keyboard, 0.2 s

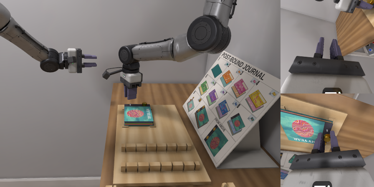R -30 371 892, 0 100 0, -46 0 89, 19. L -192 247 959, 94 6 33, -3 99 -10, 21. Base. Camera 452, 1 38 93, 100 -3 0

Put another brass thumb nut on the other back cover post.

R> q6 x19
